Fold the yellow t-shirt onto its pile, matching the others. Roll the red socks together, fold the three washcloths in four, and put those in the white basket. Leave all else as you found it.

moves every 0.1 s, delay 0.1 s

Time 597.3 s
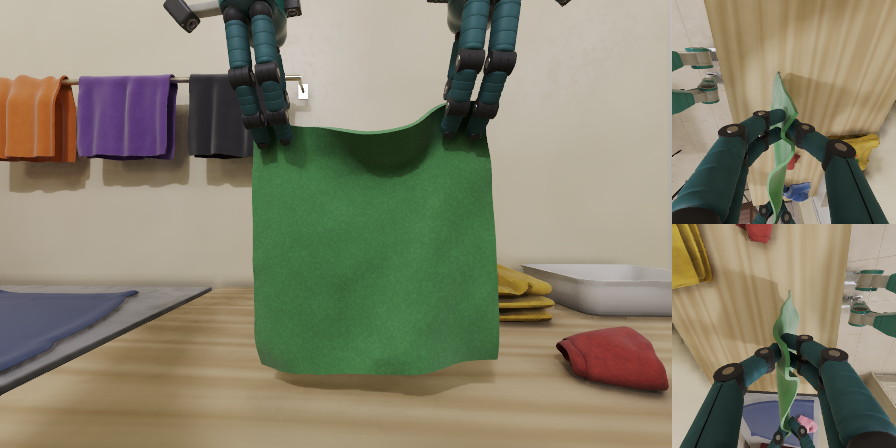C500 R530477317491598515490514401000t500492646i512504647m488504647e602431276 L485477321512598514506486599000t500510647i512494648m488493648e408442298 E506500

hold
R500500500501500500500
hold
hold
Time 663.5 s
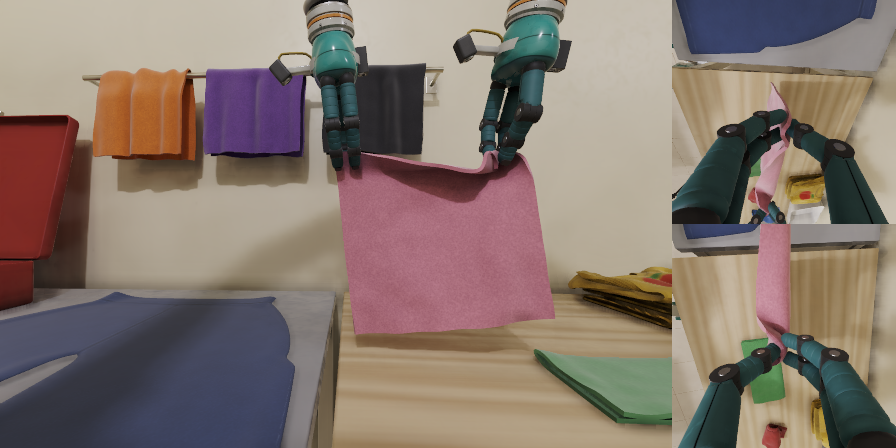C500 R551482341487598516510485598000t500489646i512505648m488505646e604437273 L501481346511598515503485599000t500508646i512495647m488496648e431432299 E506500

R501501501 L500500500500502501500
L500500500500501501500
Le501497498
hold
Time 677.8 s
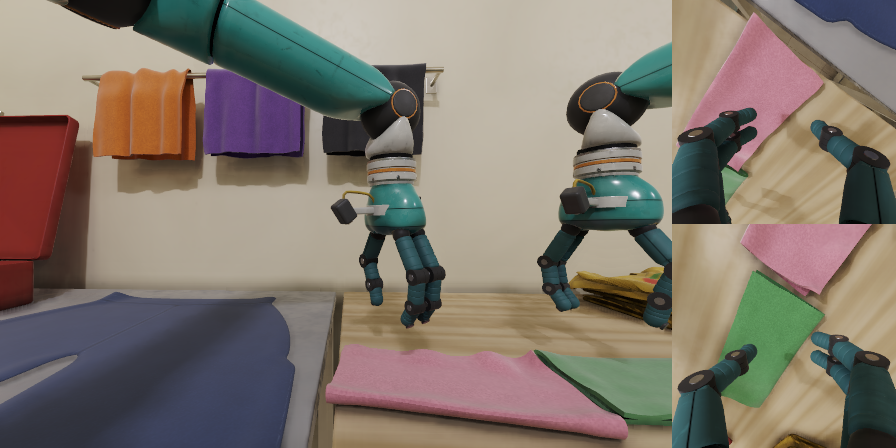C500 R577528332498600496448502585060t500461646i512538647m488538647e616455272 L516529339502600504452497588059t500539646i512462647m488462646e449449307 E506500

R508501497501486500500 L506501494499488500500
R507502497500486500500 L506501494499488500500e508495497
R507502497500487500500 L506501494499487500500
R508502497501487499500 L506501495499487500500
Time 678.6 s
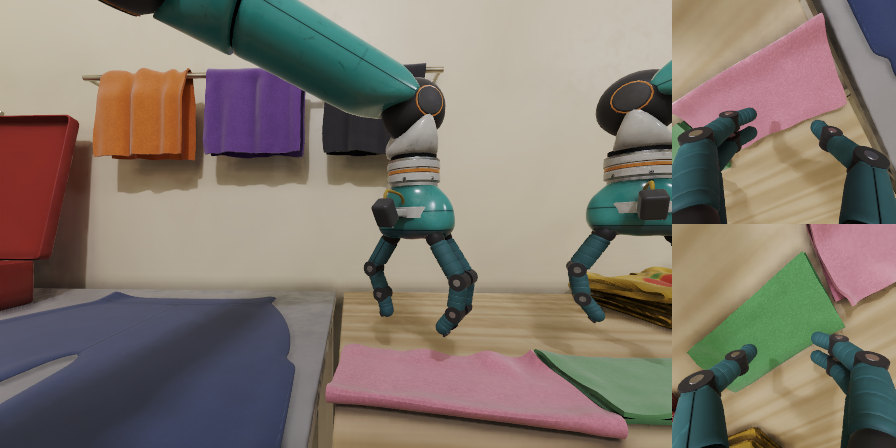C500 R584529330500600498418501557060t500461646i512538647m488538647e620455267 L521530334501600502423499563059t500539646i512462647m488462646e455447306 E506500

R507503497500486500500 L506502494500488500500
R507502497501486500500 L506502494499488500500
R508503497501487500500 L506502494499487500500e507497497
R508504497501488500500 L505503494499488500500e507497497
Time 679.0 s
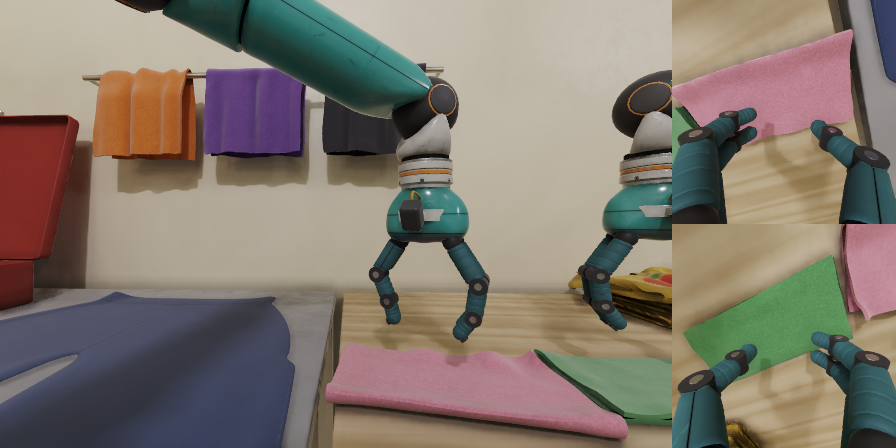C500 R587530328500600499408500538060t500461646i512538647m488538647e622456265 L524531331500600501412500547059t500539646i512462647m488462646e457447305 E506500

R507506497500488500500 L505506494499490500500e507498497
R507509498500489499500 L505509494500490500500e507502499
R507511498501491499500 L506510494500491500500e506504500
R506513498501492500500 L505511495499492500500e506505500
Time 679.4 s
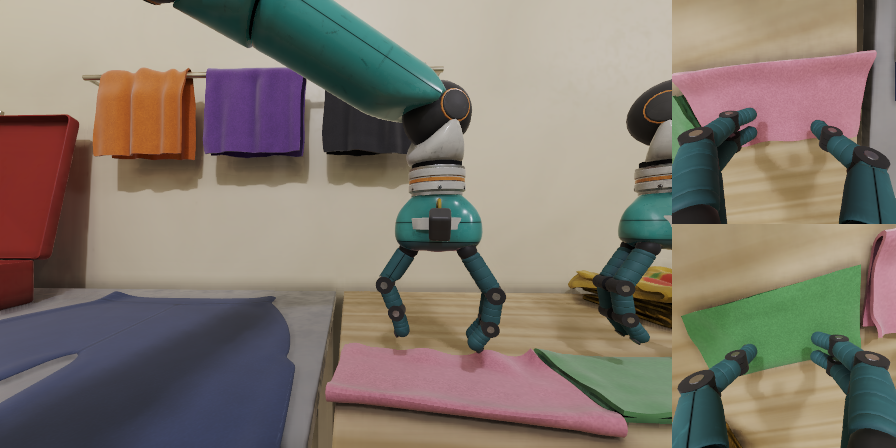C500 R591534327501600499402501522060t500461646i512538647m488538647e623458263 L526533328500600501405500532059t500539646i512462647m488462646e460446304 E506500

R505513498500492500500 L504511496499493500500
R504511498500493500500 L503510496500494500500
R503508500501495500500 L502507497500495500500
R502507499500496500500 L502506497500497500500
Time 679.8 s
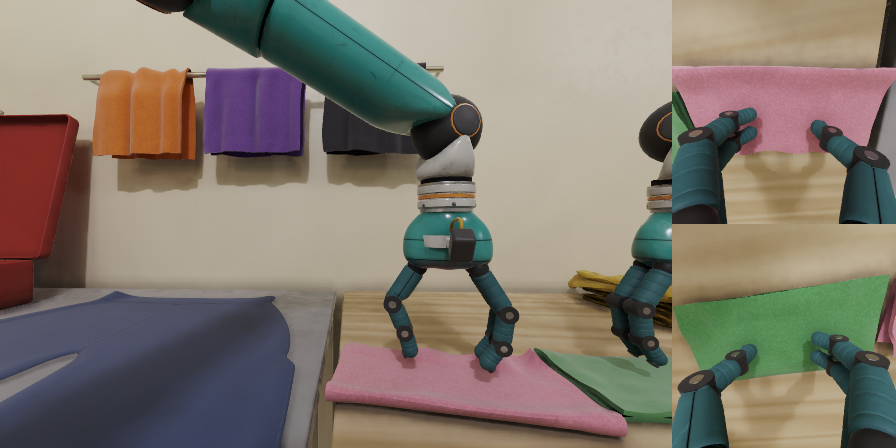C500 R593538327500600500401500511060t500461646i512538647m488538647e624459262 L528538326500600501403500522059t500539646i512462647m488462646e463448304 E506500

R502505499500497500500 L502505498500498500500
R501503500 L501503499500498500500
hold
hold
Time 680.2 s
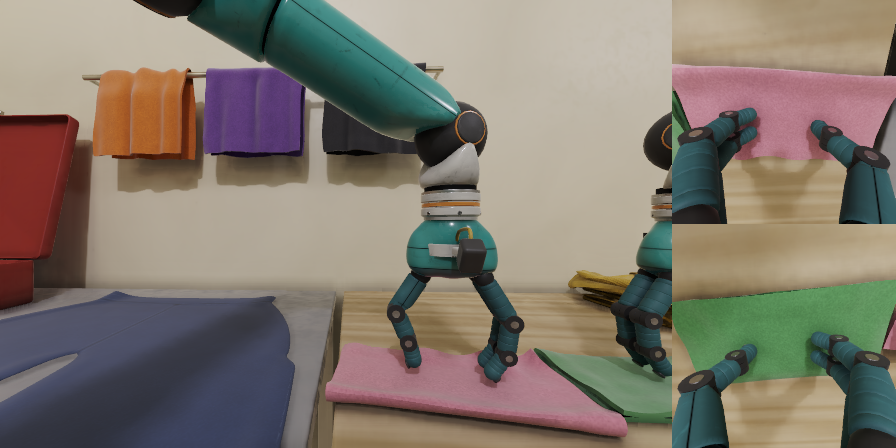C500 R593540326500600500400500507060t500461646i512538647m488538647e625460262 L528539326500600500402500519059t500539646i512462647m488462646e464449304 E506500

hold
E492502
E468510
E436519
E411527
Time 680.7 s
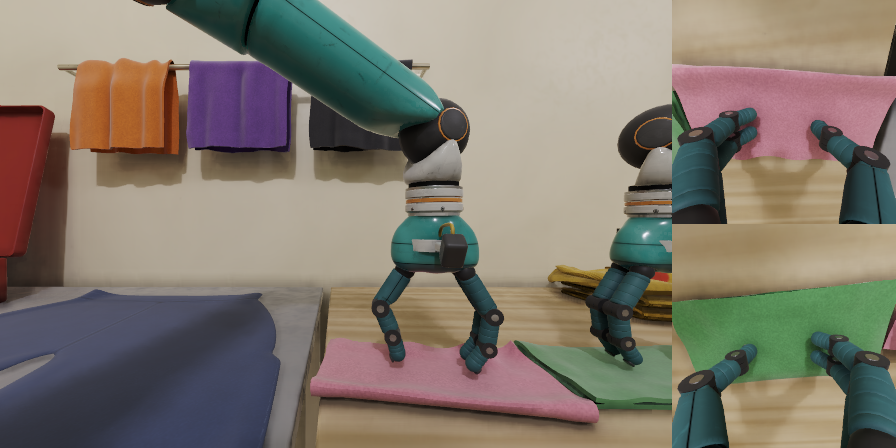C501 R590538327500600500400500505060t500461646i512538647m488538647e622458263 L525537325500600500401500517059t500539646i512462647m488462646e461447302 E501501

E405529
E421524
E451514
hold
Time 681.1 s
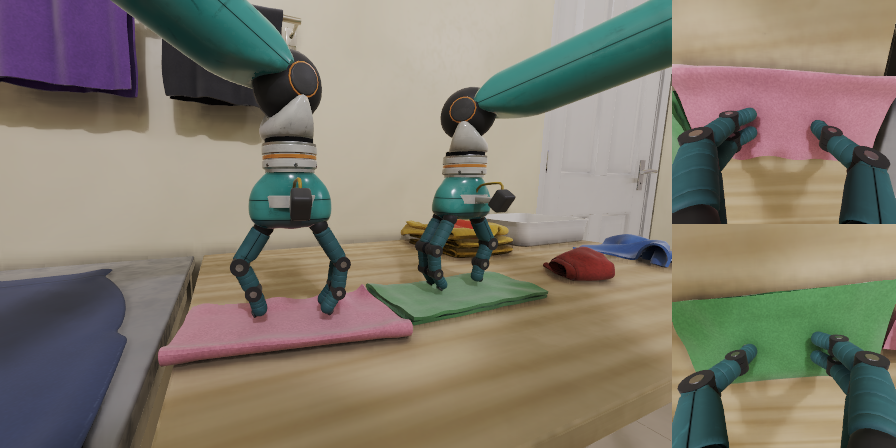C507 R547534358500600500406500466060t500461646i512538647m488538647e602454312 L488533331500600500403500477059t500539646i512462647m488462646e438443285 E480508

hold
hold
hold
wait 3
R500502500
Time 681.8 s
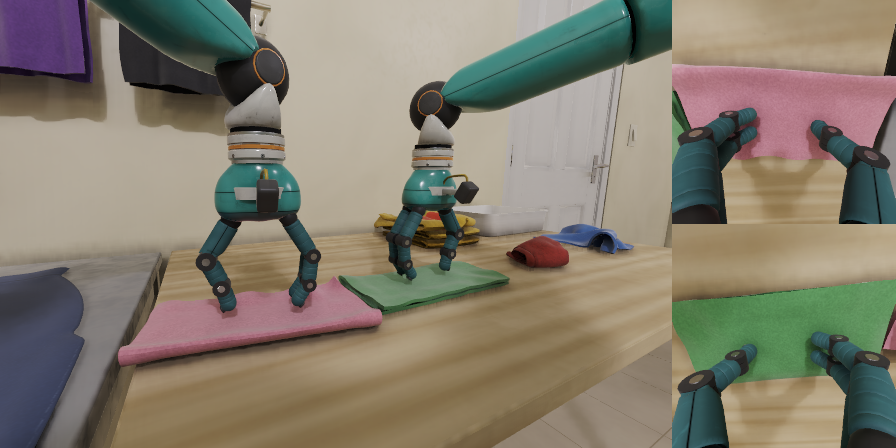C509 R536535360500600500409500459060t500461646i512538647m488538647e594454318 L479534328500600500405500470059t500539646i512462647m488462646e433443278 E477509

R500503500
R500503500
R500503500
R500504500
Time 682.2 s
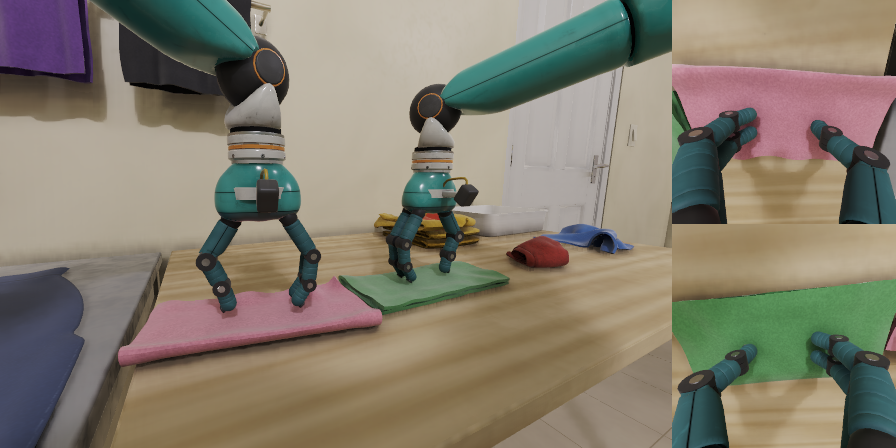C509 R536536360500600500409500459060t500461646i512538647m488538647e594455318 L479534328500600500405500470059t500539646i512462647m488462646e433443278 E477509

R500504500
R500503500
R500503500
R500503500
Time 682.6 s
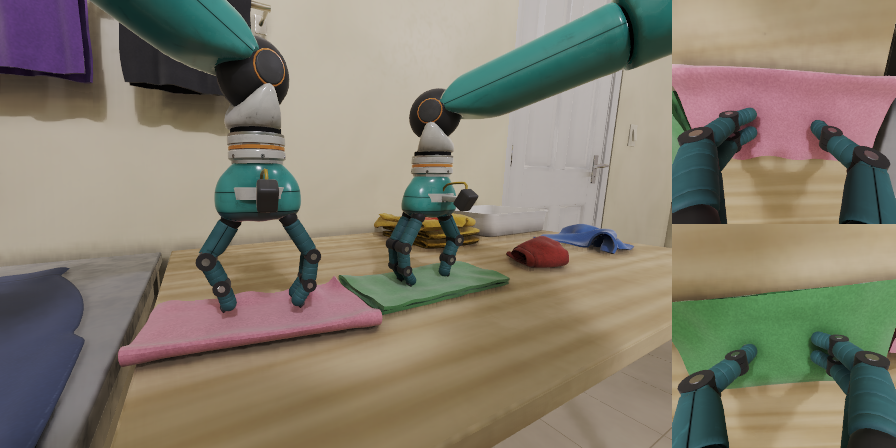C509 R536537360500600500409500459060t500461646i512538647m488538647e594455318 L479534328500600500405500470059t500539646i512462647m488462646e433443278 E477509

R500503500
R500503500
Rt500502500i500499500m500499500
R501503500t500509499i500494499m500494499
Rt500516497i500488498m500488498
Rt500518496i500485498m500486498
